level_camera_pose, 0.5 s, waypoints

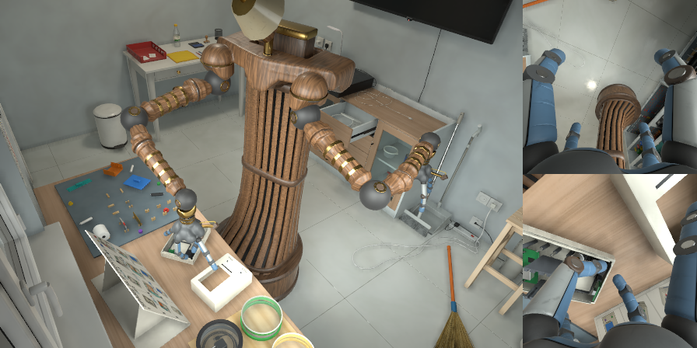R -226 1212 991, 0 100 -7, -62 -6 -78, 23, tips 0 -21 179, 145 0 159, 0 21 179, -146 0 157. L 750 1068 1276, 0 100 0, 23 0 -97, 195, tips 0 110 179, 110 0 179, 0 -110 179, -110 0 179. Base. Camera 1279, 4 62 79, 100 -6 0
R443803498500600493438494422023t500500500i500500500m500500500r500500500 L687767569500600500523500403195t500500500i500500500m500500500r500500500 B500500500

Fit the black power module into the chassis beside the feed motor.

R444805498500600493439494421023t500501500i501500499m500499499
